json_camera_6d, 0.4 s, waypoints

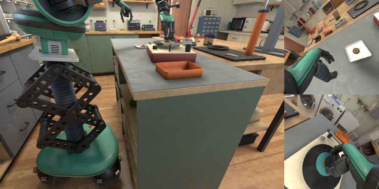R 153 -340 833, -1 88 47, 25 46 -85, 38, tips 15 17 125, 24 71 125, 6 70 125, -10 40 66, -22 39 60. L -123 -578 1107, -2 89 46, -88 20 -43, 35, tips 15 -22 124, 24 -72 125, 6 -72 125, -10 -40 66, -21 -39 60. Base. Camera 1057, 1 -88 -47
{"right": {"position": [0.153, -0.340, 0.833], "rotation": [0.967, -0.109, 0.230, 0.255, 0.457, -0.852], "gripper": 0.038, "thumb": [0.015, 0.017, 0.125], "index": [0.024, 0.071, 0.125], "middle": [0.006, 0.070, 0.125], "ring": [-0.010, 0.040, 0.066], "little": [-0.022, 0.039, 0.060]}, "left": {"position": [-0.123, -0.578, 1.107], "rotation": [0.473, 0.415, -0.777, -0.881, 0.201, -0.428], "gripper": 0.035, "thumb": [0.015, -0.022, 0.124], "index": [0.024, -0.072, 0.125], "middle": [0.006, -0.072, 0.125], "ring": [-0.010, -0.040, 0.066], "little": [-0.021, -0.039, 0.060]}, "base": [0.000, 0.000, 0.000]}

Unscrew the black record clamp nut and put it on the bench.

{"right": {"position": [0.153, -0.340, 0.833], "rotation": [0.689, -0.328, 0.646, 0.724, 0.339, -0.601], "gripper": 0.031, "thumb": [0.015, 0.024, 0.124], "index": [0.024, 0.067, 0.124], "middle": [0.006, 0.066, 0.124], "ring": [-0.010, 0.040, 0.066], "little": [-0.022, 0.040, 0.059]}, "left": {"position": [-0.123, -0.578, 1.107], "rotation": [0.472, 0.415, -0.777, -0.881, 0.201, -0.428], "gripper": 0.035, "thumb": [0.015, -0.022, 0.124], "index": [0.024, -0.071, 0.125], "middle": [0.006, -0.072, 0.125], "ring": [-0.010, -0.040, 0.067], "little": [-0.021, -0.039, 0.060]}, "base": [0.000, 0.000, 0.000]}
